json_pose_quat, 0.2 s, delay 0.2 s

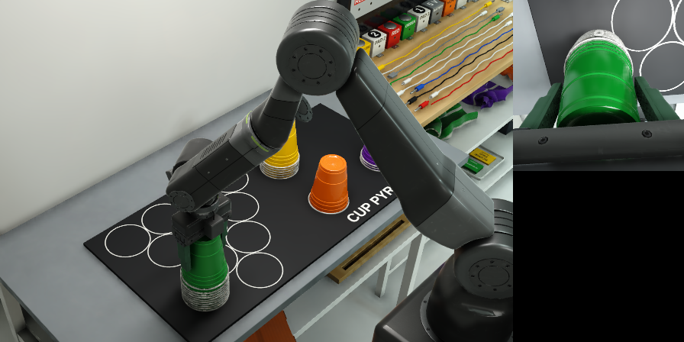R 523 205 135, 0 0 -100, 0 -100 0, 80. Base. Camera -198 806 1143, 53 -55 -65, -70 -71 2
{"arm": {"position": [0.523, 0.205, 0.135], "rotation": [0.001, 1.000, -0.001, -0.002], "gripper": 0.080}, "base": [0.000, 0.000, 0.000]}

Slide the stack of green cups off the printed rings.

{"arm": {"position": [0.506, 0.243, 0.133], "rotation": [-0.001, 1.000, 0.000, -0.003], "gripper": 0.077}}
